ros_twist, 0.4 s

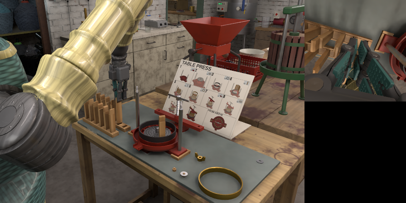R 728 94 165, 0 0 -100, -21 -98 0, 6. Base. Camera -211 -692 652, 77 50 -39, 55 -84 0

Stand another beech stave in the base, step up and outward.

twist: {linear: {x: 0.054, y: -0.137, z: 0.078}, angular: {x: 0.00, y: 0.00, z: 0.00}}
gripper: {position: 0.000}
cmd_vel: {linear: {x: 0.000, y: 0.000}, angular: {z: 0.000}}
